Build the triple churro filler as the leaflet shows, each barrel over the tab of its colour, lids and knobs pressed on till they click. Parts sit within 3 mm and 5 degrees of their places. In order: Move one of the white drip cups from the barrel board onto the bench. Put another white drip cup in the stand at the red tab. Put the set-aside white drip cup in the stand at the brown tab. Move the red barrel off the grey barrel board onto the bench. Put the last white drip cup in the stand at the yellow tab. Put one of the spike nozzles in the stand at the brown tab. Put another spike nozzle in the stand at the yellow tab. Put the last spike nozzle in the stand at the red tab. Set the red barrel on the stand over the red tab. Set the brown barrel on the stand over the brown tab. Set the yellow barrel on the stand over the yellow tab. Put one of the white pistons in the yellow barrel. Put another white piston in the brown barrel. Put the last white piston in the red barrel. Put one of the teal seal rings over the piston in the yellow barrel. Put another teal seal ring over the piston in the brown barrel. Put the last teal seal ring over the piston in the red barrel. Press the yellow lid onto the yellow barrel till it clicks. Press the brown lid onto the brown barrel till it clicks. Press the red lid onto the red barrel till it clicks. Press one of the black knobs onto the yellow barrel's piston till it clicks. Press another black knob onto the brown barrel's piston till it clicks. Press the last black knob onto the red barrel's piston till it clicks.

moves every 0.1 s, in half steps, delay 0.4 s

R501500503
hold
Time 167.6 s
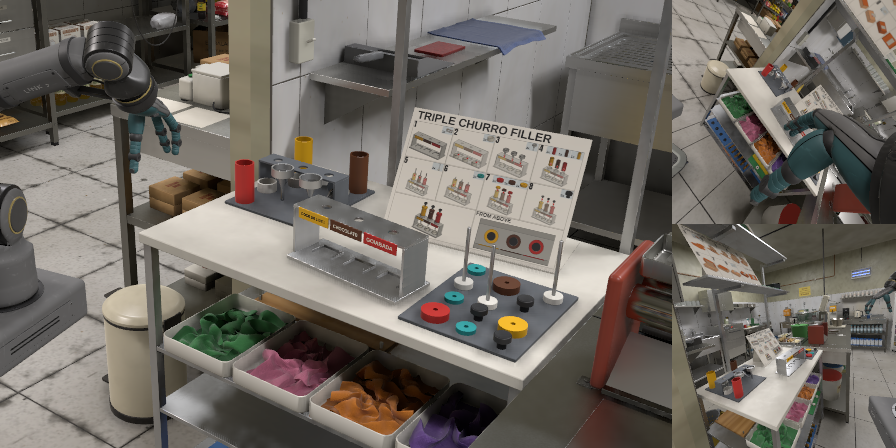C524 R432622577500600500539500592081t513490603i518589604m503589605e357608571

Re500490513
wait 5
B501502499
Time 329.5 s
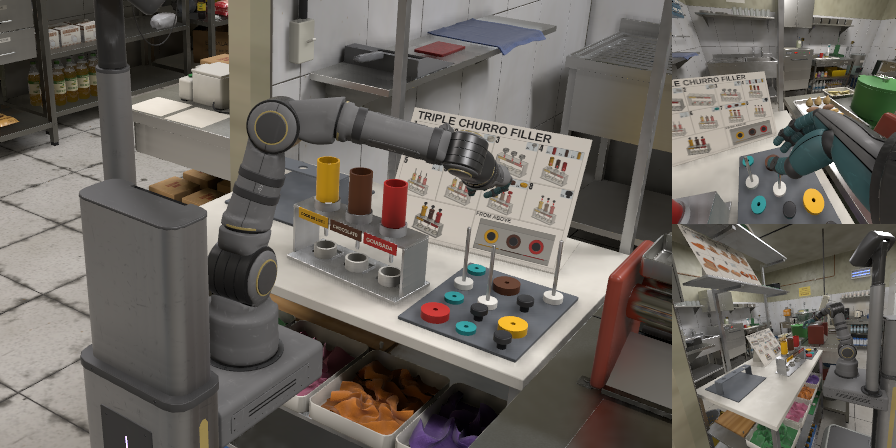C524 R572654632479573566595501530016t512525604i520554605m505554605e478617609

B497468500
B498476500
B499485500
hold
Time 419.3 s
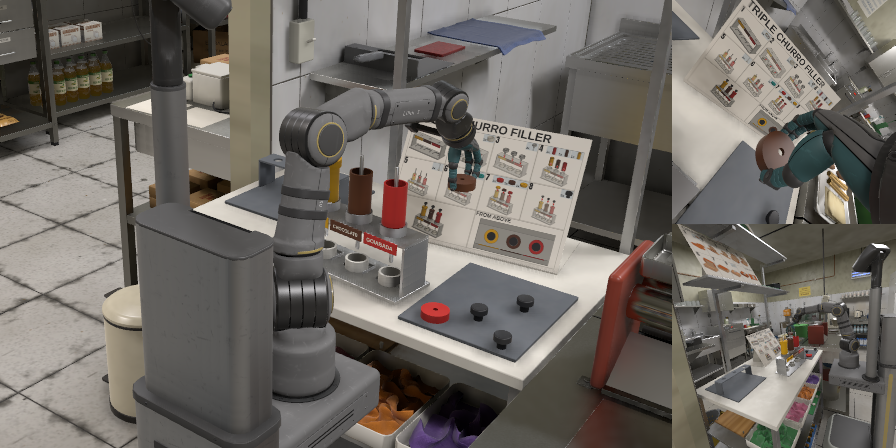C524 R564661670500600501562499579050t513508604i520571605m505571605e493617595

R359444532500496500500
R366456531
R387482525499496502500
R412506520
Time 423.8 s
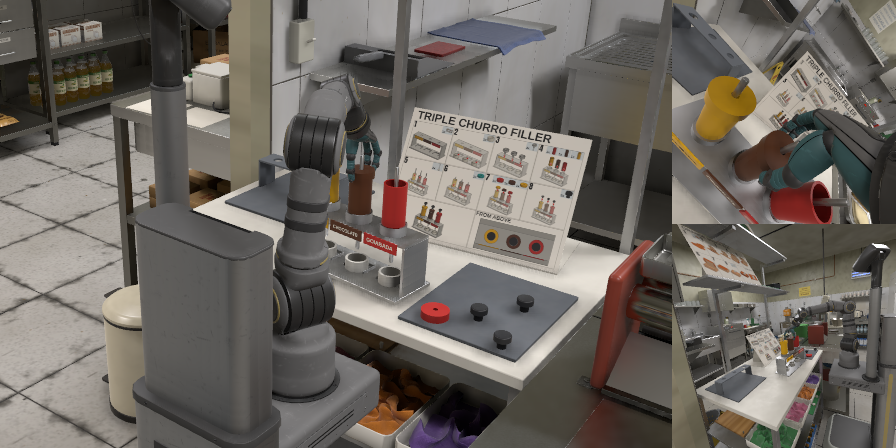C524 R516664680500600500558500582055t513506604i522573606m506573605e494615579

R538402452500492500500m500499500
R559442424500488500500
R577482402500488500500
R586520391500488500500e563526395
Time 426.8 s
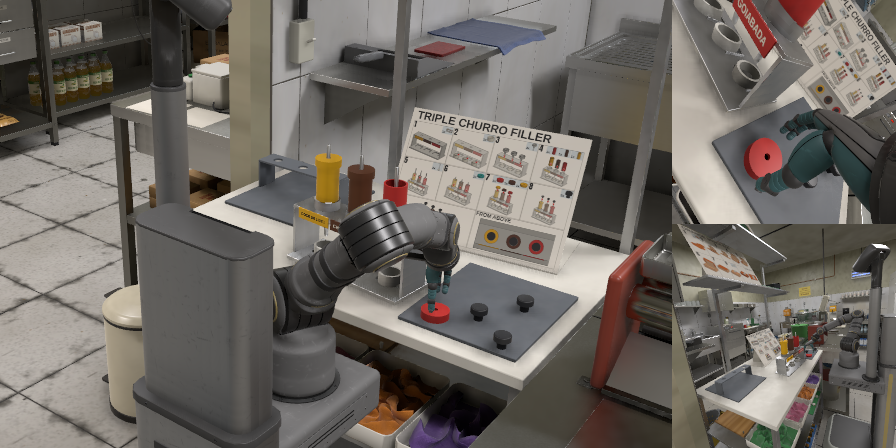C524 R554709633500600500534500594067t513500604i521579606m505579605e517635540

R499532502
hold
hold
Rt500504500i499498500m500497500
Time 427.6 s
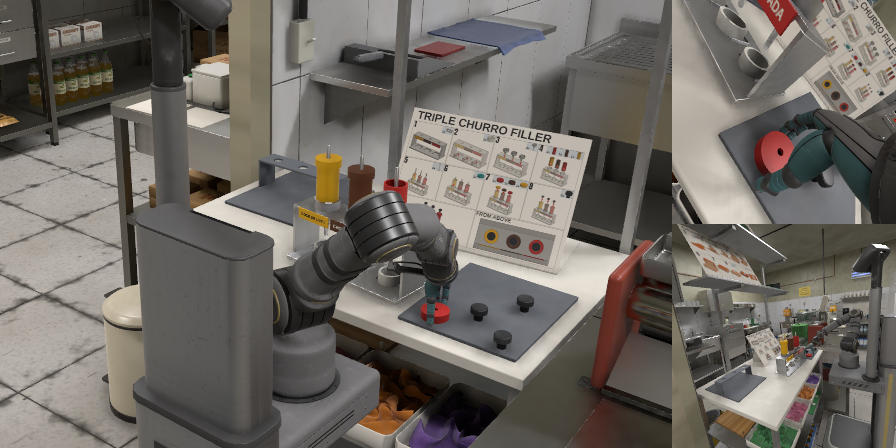C524 R554716633500600500534500594066t513500604i520579606m505579605e519633544

Rt500504500i500501500
Rt500510500i499501500m500498499
Rt501514499i499499500m500496499
Rt501511499i499496500m500495499
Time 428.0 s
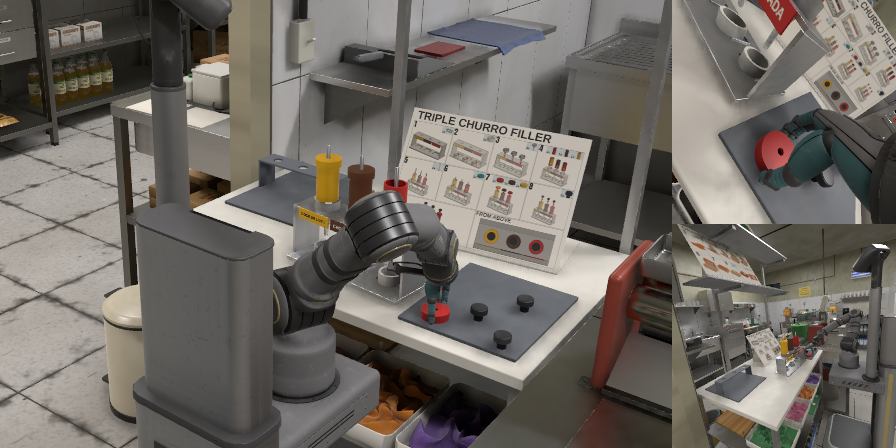C524 R554716633500600500534500594050t513508604i520571606m505570606e519633544

Ri500494500m500493499
hold
Rt500510499
hold
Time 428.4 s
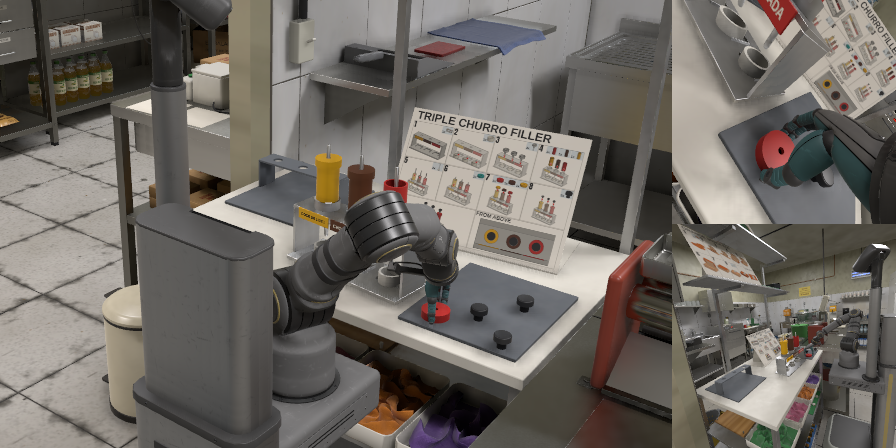C524 R554716633500600500534500594050t513509605i520572606m505571605e519633544

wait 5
R502484501
R500464500e494512476
R499428502e487518466
R498396506e482520462
R497372509e480516467
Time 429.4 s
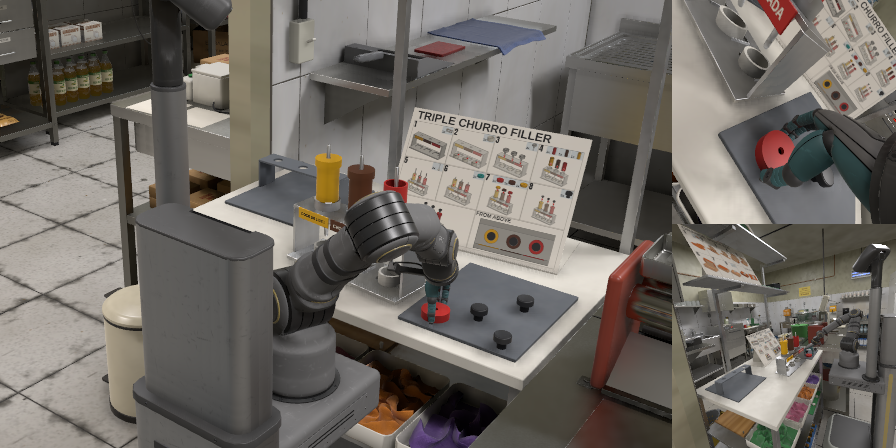C524 R554716633500600500534500594050t513509604i520571606m505571605e519633544

R493358514e484510479
R488352521e489500494
R484352528e495490507
R478354537e501480522
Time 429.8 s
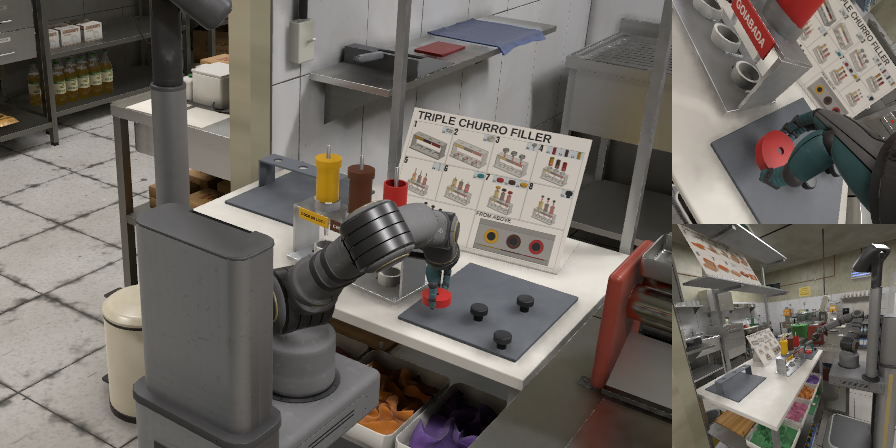C524 R554706633500600500534500594050t513509604i520571606m505571605e518635540

R471358545e502472535
R465362556e502466547
R459368566e500460559
R451378576e498454571
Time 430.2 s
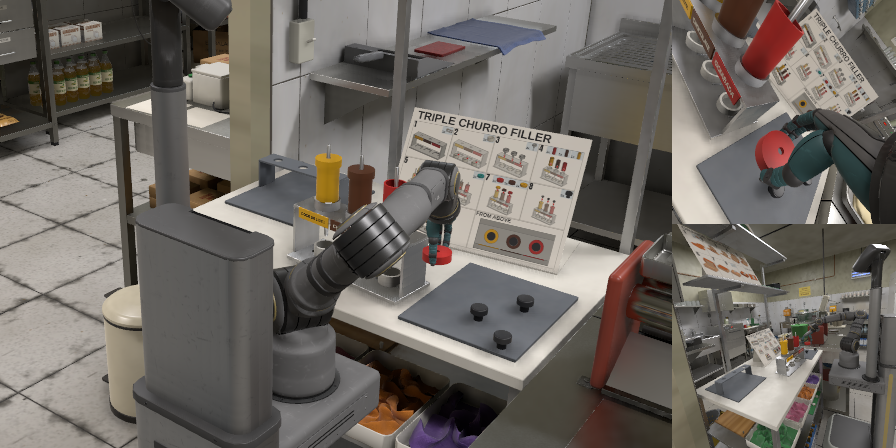C524 R552684636500600500534500594050t513509604i520571606m505571605e516635538

R446388585e492452582
R444404590e486454586
R444422590
R449448582
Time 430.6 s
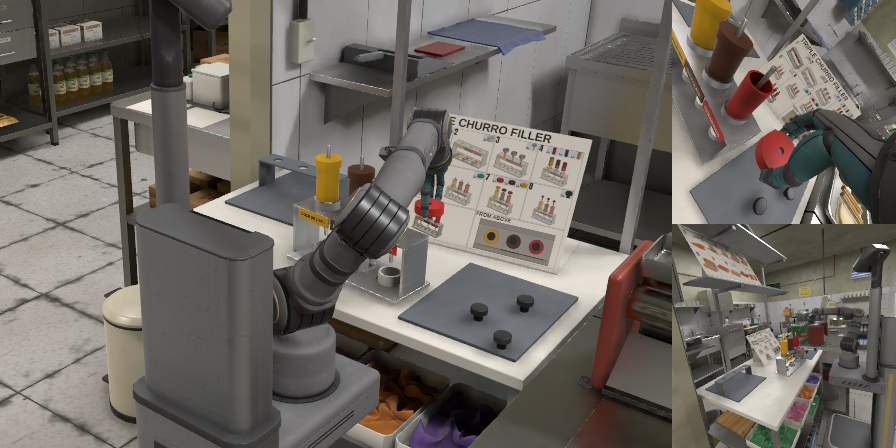C524 R547663644500600500534500594050t513509604i520571606m505571605e516631544

R459472568
R470498547
R484514528
R493520514
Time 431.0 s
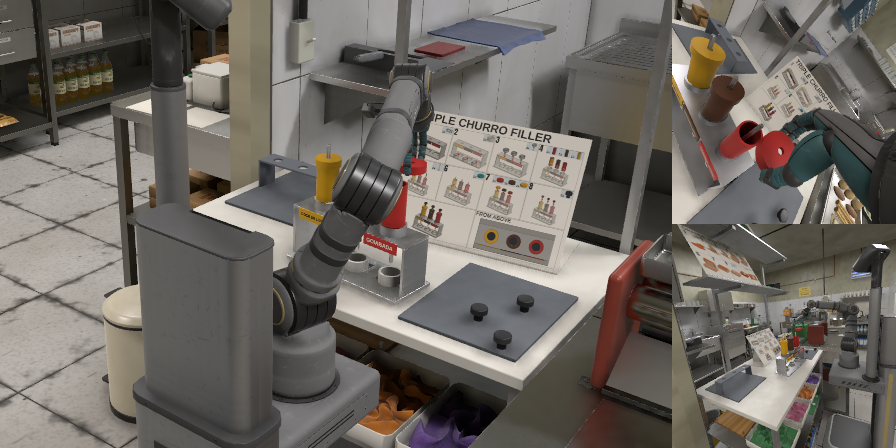C524 R539649657500600499534501594050t513509604i520571606m505571605e514623557

R498518506
R501512503
hold
hold
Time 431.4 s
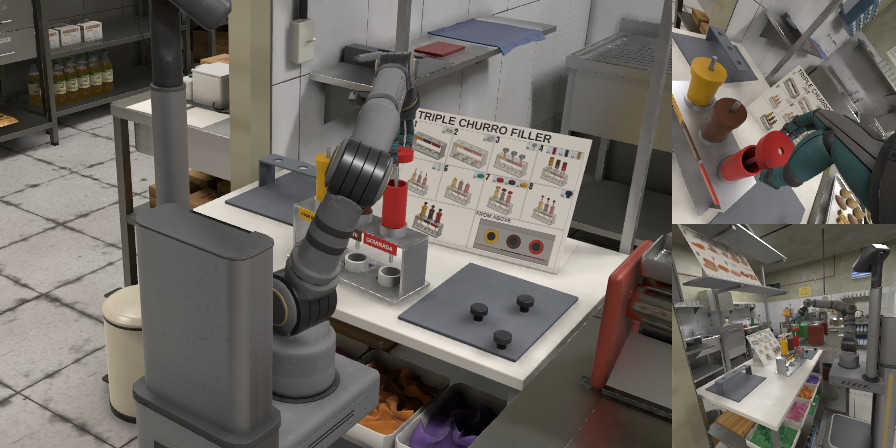C524 R534648664500600500534500594049t513509604i520571606m505571605e511620565

hold
hold
hold
hold
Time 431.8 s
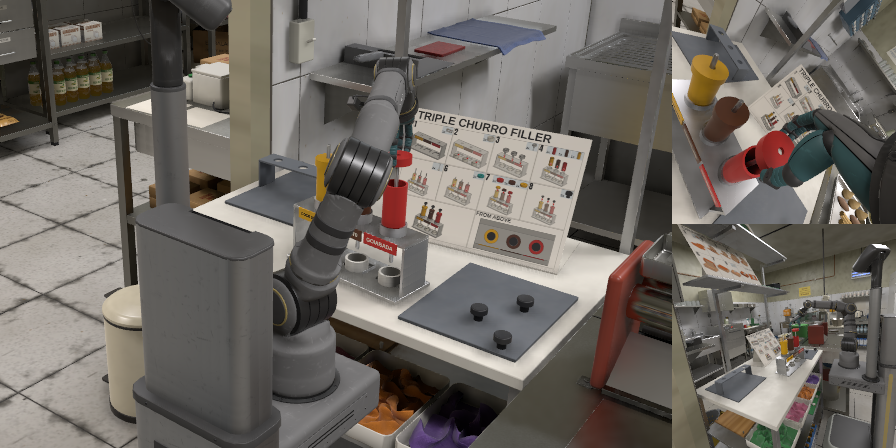C524 R533650665500600500534500594049t513509604i520571606m505571605e511620565

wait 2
R500512500502500501500t500519497i499491499m500490498
R499522502503500503500t501530493i498486498m500484496
R499534502t502532492i498484498m500483496
R499538502503500503500t503534491i498483497m500481496
R500544500e508506488
R500548500e508506488
R502546501
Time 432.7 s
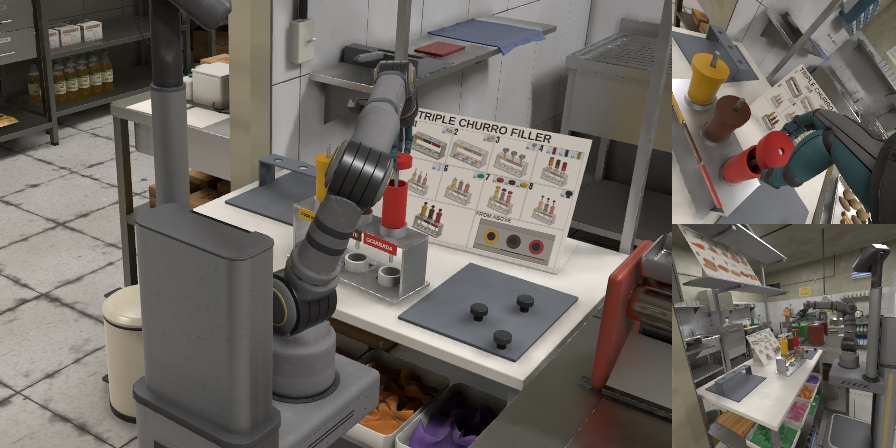C524 R533652665499600501534500594048t513510604i520570605m505570605e511620564

R502542501
R502536501
R502530501
R500526500
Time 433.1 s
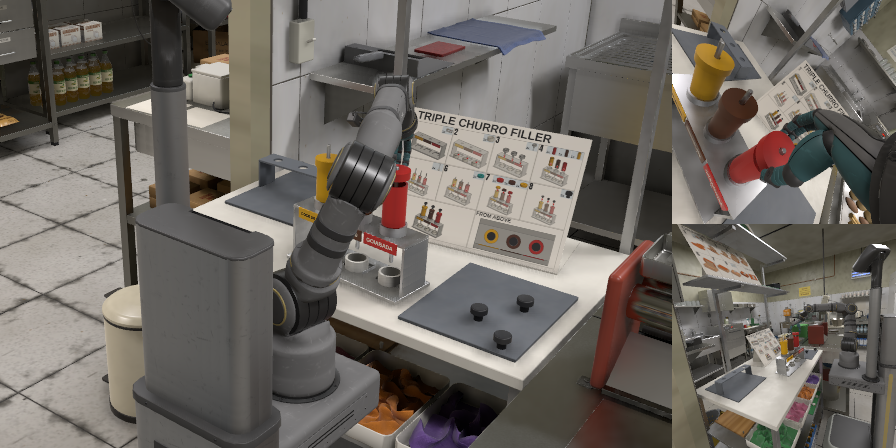C524 R533658665498600502534499594047t513510605i520570605m506570605e512621563

R500524500
hold
hold
hold
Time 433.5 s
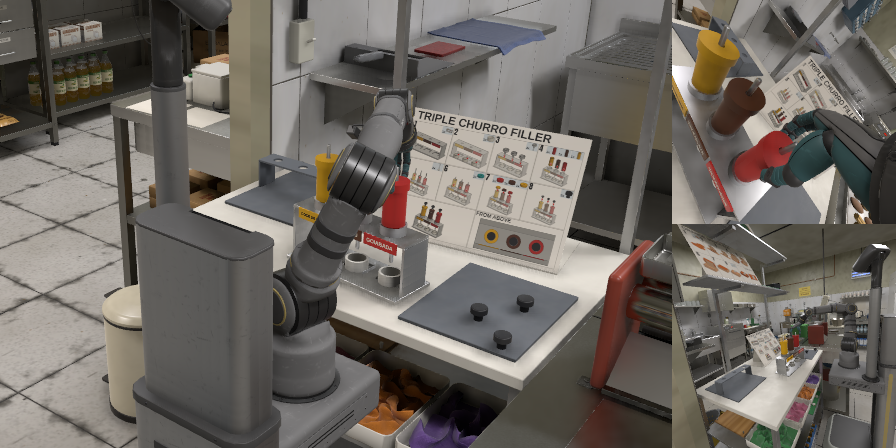C524 R533663665498600502534499594047t513510605i520570605m506570605e512621562

hold
R502510501t501518498i499492500m500491499
R502502501t500501500i500500501m500499500
R502500501t500499500i500501500m500501500
Rt500499500i500501500m500501500
Rt500499500i500502500m500502500
R500496500t500498500i500502500m500502500
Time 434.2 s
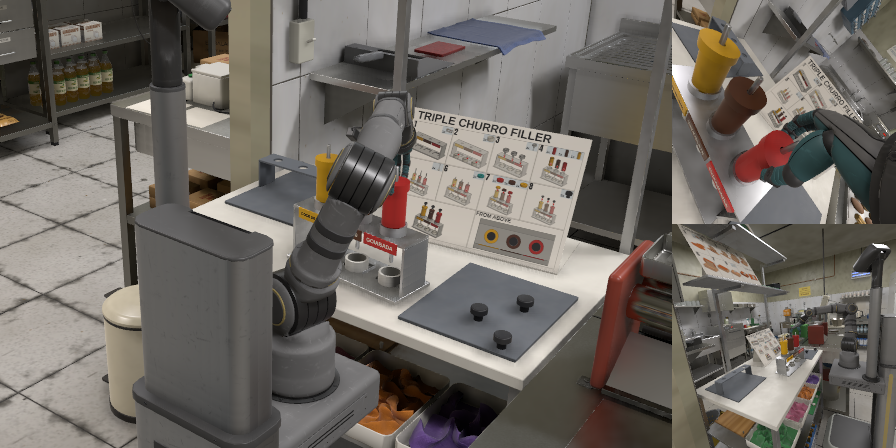C524 R533664665498600503534498594048t513510604i520570605m506570605e512621562

R500482500t500491500i500508500m500508500
R502462501m500508500
R503436499t500494500i500504500m500504500
R505420498500502500500t500499500e502498507
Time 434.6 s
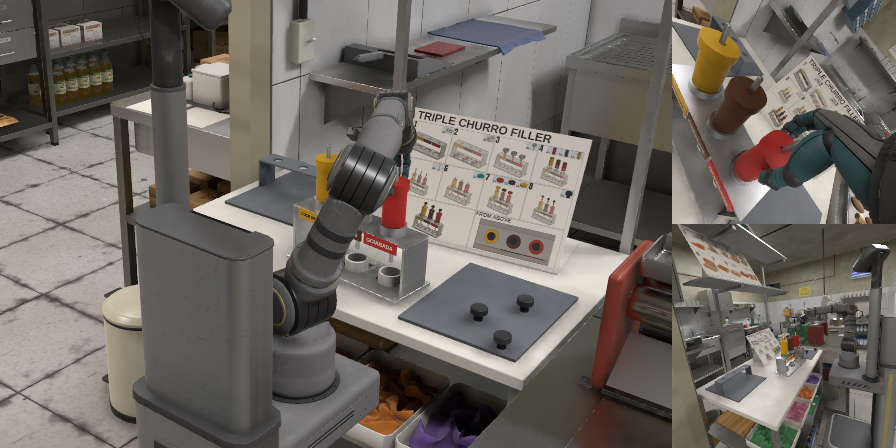C524 R533664665498600502534499594053t513507605i520573605m506573605e512621562

R520436486500506500500i500499500m500499500
R535470472500510500500t500502500i500498500m500497500
R559522453498514499500t500507500i500492500m500492500
R575562440498516499500t500509500i500493500m500492500
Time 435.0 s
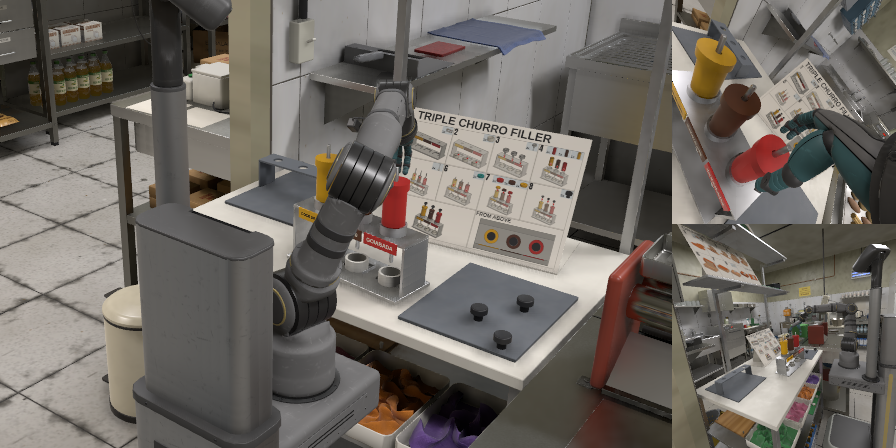C524 R533658665498600502534499594068t513499605i520580605m506580605e512621562

R586590431498516499500t500508500i499496500m500496500
R590602426498518499500t499500500i500499500m500499500e507524445
R591606424498518499500t500503500i500495500m500496500
R591608424498518499500t500503500
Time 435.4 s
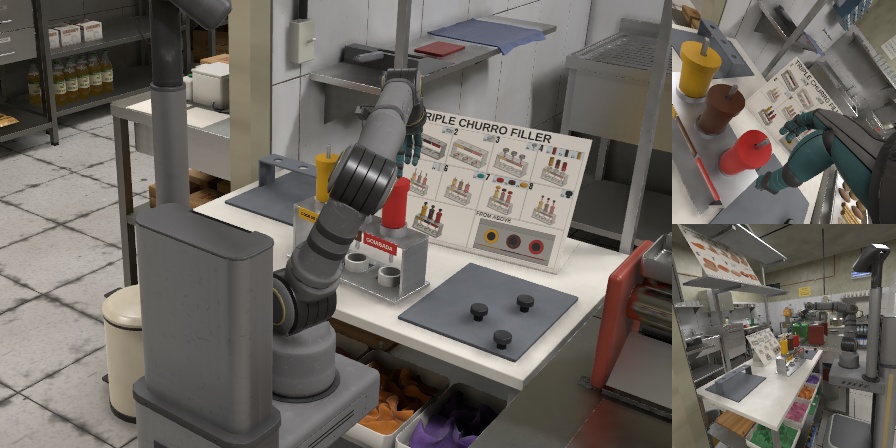C524 R539654661498600502538499592059t513503605i520575605m506574605e512621561

R591608424498518499500t500505500i500498500
R591608424498518499500t501518497i499492499m500491498
R588610425498518499500t500502500i500498500m500498500e509514482
R585612429499518497500t500496500i500501500m500501500e515512488
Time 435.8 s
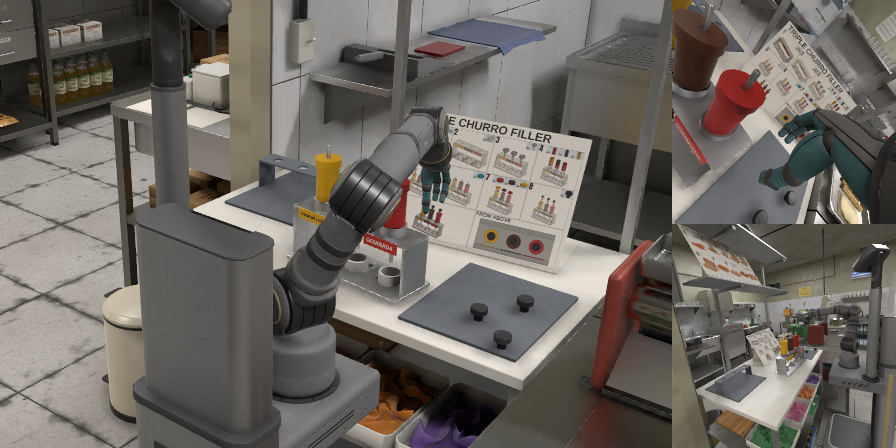C524 R552669650499600501547499588049t513508605i520570605m506570605e513625553

R570616440499516497500m500504501
R554614456498514499500i500502500
R534594472498510499500
R518570485
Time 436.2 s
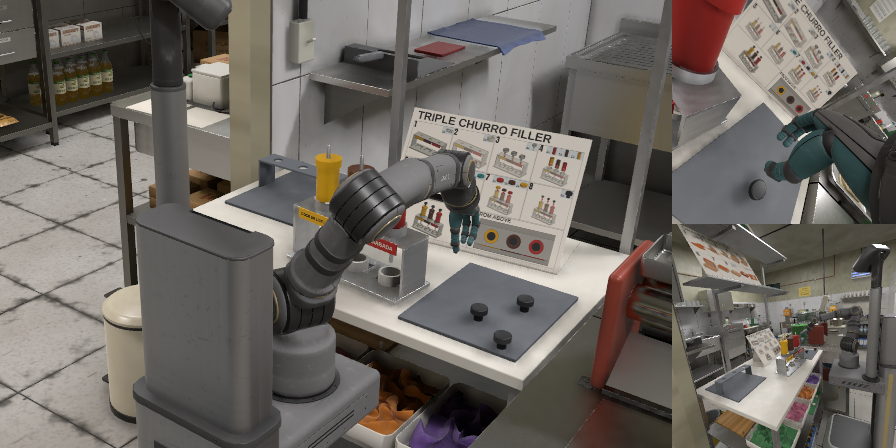C524 R566686639499600501555500584035t513517604i520565605m506564605e514627549

R509542493501504498500
hold
hold
hold
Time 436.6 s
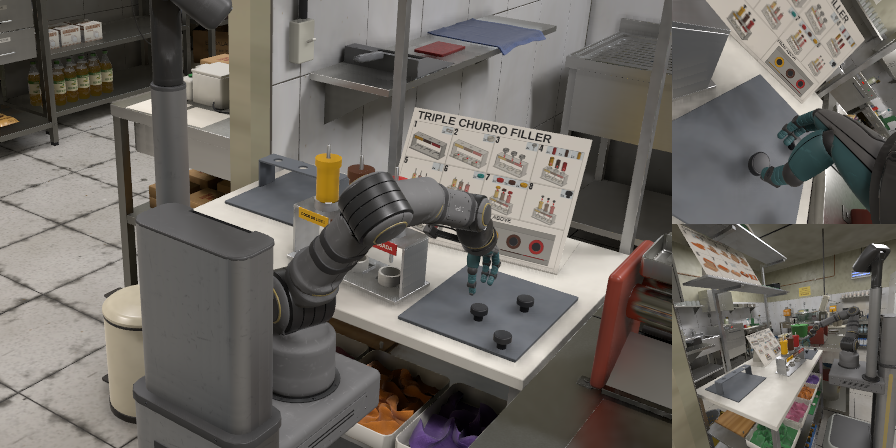C524 R574702632499600500560500580044t513511604i520568605m506567605e517628550

hold
hold
hold
R499516502
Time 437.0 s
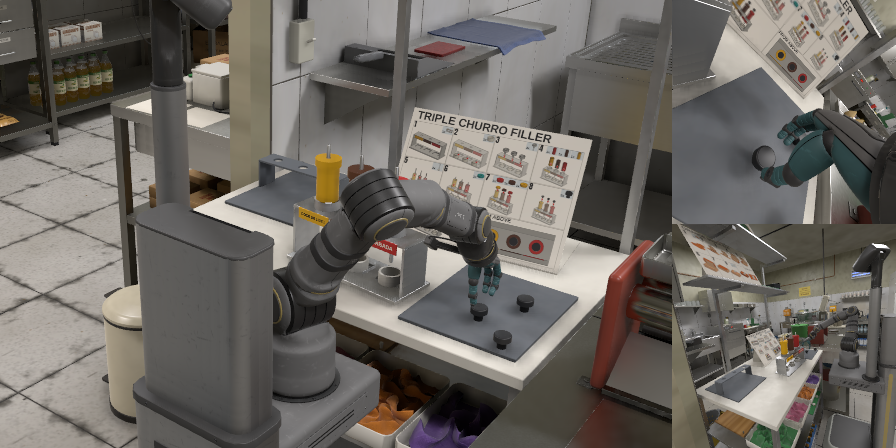C524 R575706631500600500561500579044t513511604i520568605m506567605e518627551

R499532502
R499542504
R499542502
R499530502
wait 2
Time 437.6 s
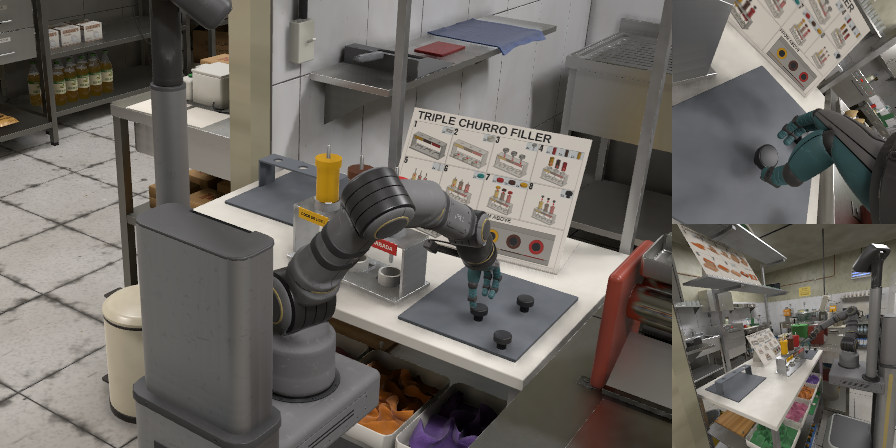C524 R575708631500600501562500579044t513511604i520568605m506567605e518627552

Rt500504500i500497500m500497500
Rt500509500i500492500m500491500
Rt500513500i500488500m500488500
Rt500511500i500488500m500489500
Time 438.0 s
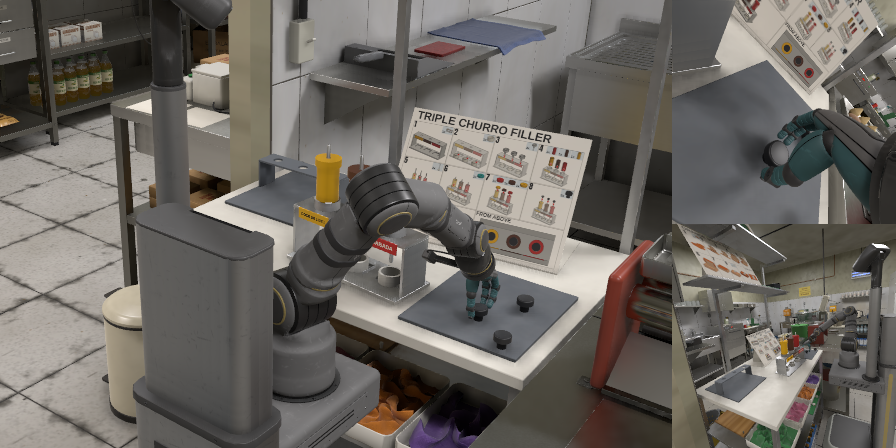C524 R574713632500600501561500579044t513511604i520568605m506567605e520627555

Rt500502499i500500499m500499499
Rt500506498i500500499m500498498
Rt501511497i499499499m499497498
Rt501510498i499497499
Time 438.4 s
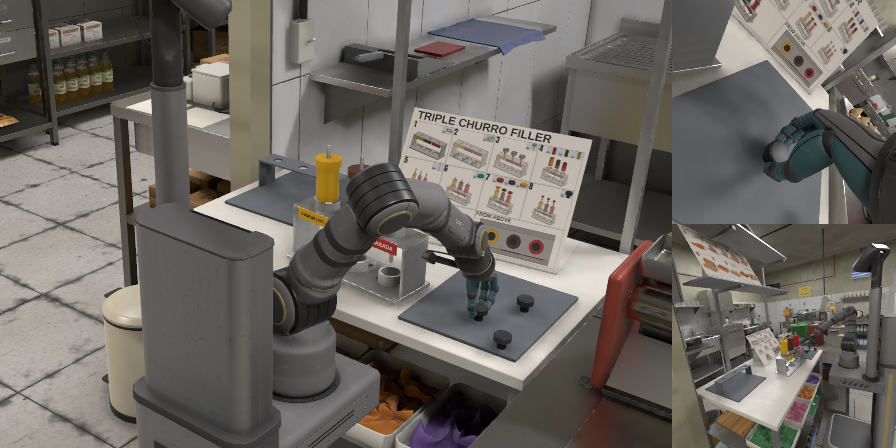C524 R574713632500600501561500579028t513518605i520559606m506559606e520627555

Rt501510498i499495499m500494498
hold
hold
hold
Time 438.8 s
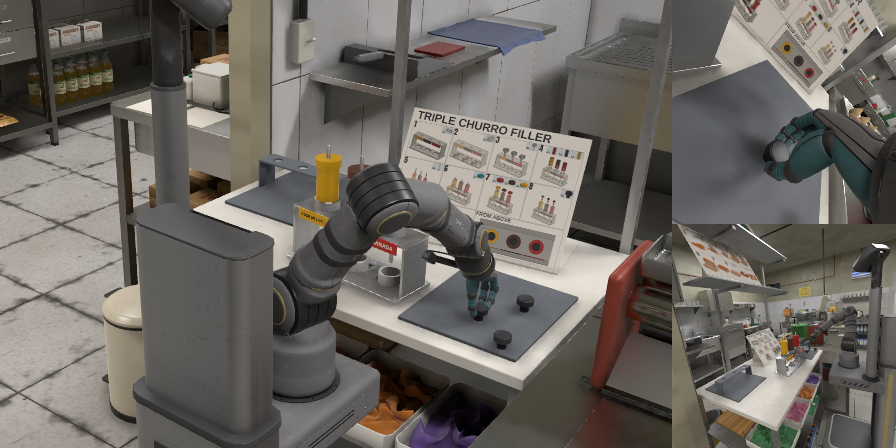C524 R574713631500600501561500579028t513519604i520560605m506560605e520627555

hold
hold
hold
hold
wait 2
